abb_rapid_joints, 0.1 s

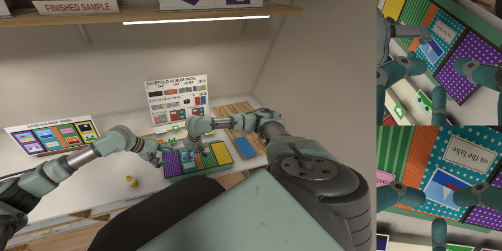R joints 49 49 -73 118 91 -101 30, 393 -219 52, 3 7 -100, 41 91 8, 34, tips 0 -25 132, 22 12 133, -22 13 133. L joints 64 22 -83 106 102 -68 52, 388 -90 147, -17 -60 -78, -75 59 -30, 35, tips 0 27 145, 21 -12 145, -21 -13 145. Torso joints 492. Base. Head -29 49. Camera 95 -39 685, 58 -31 -75, -48 -88 0
T_ROB_R: MoveAbsJ [48.9,49.5,-73.5,118.1,90.7,-100.6,30.3], vmax, fine, tool0;
T_ROB_R: g_MoveTo 34.1;
T_ROB_R: Set_thumb [0.0,-24.9,132.5];
T_ROB_R: Set_index [21.8,12.3,133.1];
T_ROB_R: Set_middle [-21.8,12.6,132.6];
T_ROB_L: MoveAbsJ [64.3,22.0,-83.1,105.9,102.4,-68.3,51.7], vmax, fine, tool0;
T_ROB_L: g_MoveTo 34.9;
T_ROB_L: Set_thumb [0.0,26.9,145.5];
T_ROB_L: Set_index [21.2,-12.3,144.9];
T_ROB_L: Set_middle [-21.5,-12.6,144.8];
Set_torso [492.2];
Set_base [0.0,0.0,0.0];
Set_head [-28.5,48.7];

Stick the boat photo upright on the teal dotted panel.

T_ROB_R: MoveAbsJ [48.9,49.5,-73.5,118.2,90.7,-100.6,30.4], vmax, fine, tool0;
T_ROB_R: Set_thumb [0.0,-24.7,132.4];
T_ROB_R: Set_index [22.4,13.0,132.8];
T_ROB_R: Set_middle [-21.8,13.0,133.1];
T_ROB_L: MoveAbsJ [59.9,16.9,-83.3,94.3,100.5,-66.6,42.5], vmax, fine, tool0;
T_ROB_L: g_MoveTo 45.2;
T_ROB_L: Set_thumb [0.0,30.8,146.3];
T_ROB_L: Set_index [26.4,-15.6,146.4];
T_ROB_L: Set_middle [-26.4,-15.2,146.3];
